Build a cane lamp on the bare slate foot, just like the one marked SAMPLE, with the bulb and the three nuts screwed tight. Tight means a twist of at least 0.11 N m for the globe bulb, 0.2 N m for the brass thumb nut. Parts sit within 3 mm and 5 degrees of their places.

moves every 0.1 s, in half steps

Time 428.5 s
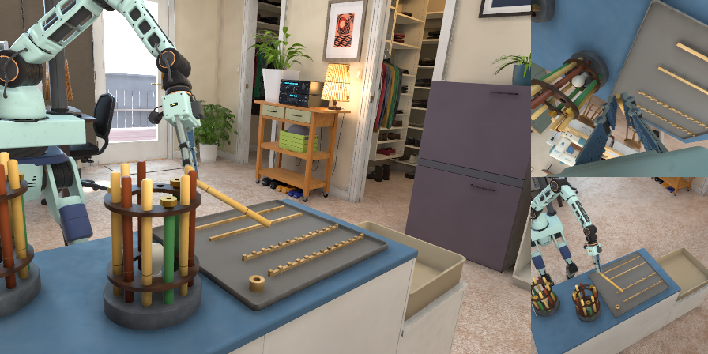C515 R459557465524585454513544589014e382451541

R491414461483460542500
R493414462485462539500
R491414461485460539500
R491414461485458541500
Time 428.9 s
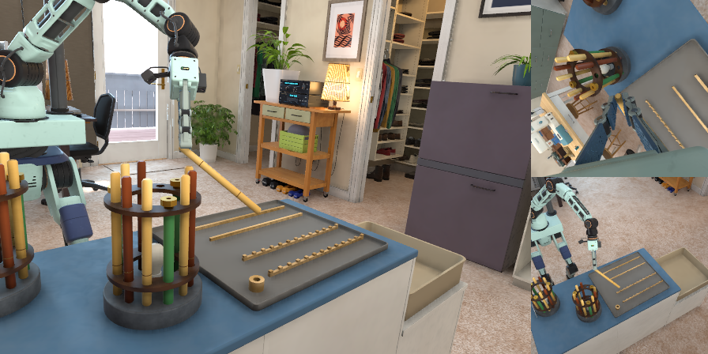C515 R458541458514586451477551583014e378447534

R491414461485460541500
R491414461483460542500
R493414460483458542500
R493416462485460539500
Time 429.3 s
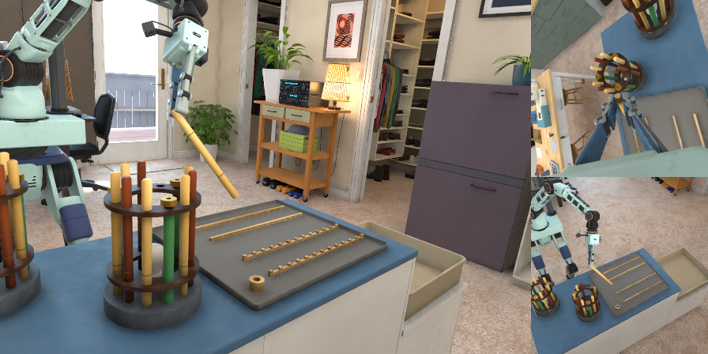C515 R456521449504583444437546563014e377447530

R491416461485460539500
R490412459483460542500
R493412460483460542500
R493416462485458541500
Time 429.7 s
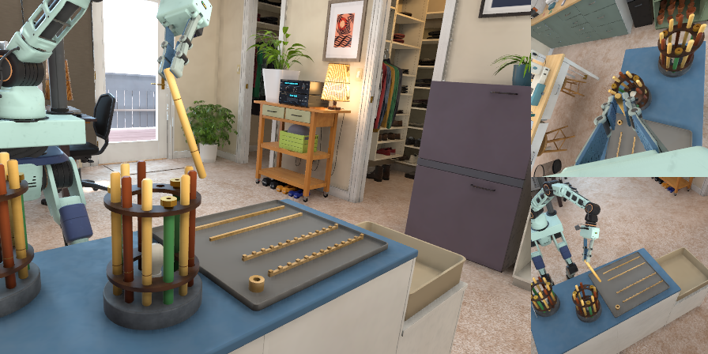C515 R454500439498575434408524531014e377448526

R491422461485460541500
R493458462485464537500
R495502468487468531500
R498532482492480519500
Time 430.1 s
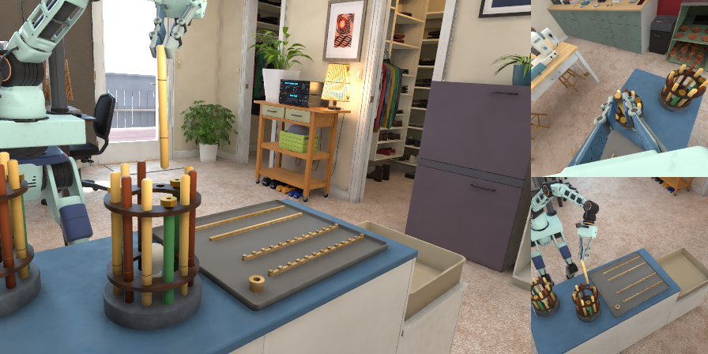C515 R453494432497568426400501505014e377448524

R499538494
R500526500500498500500
hold
hold
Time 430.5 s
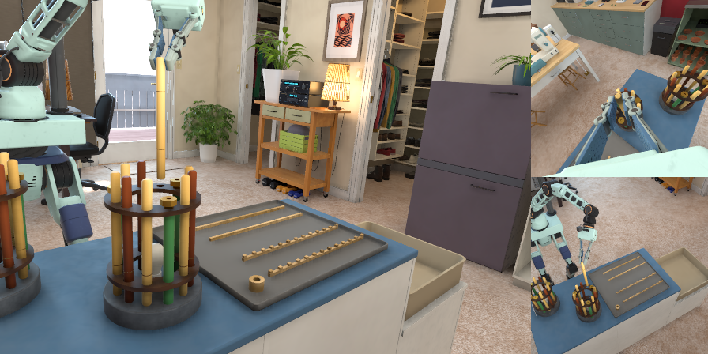C515 R453498432498567426400500503014e376448525

hold
hold
R500502498
R500508498
R500510498
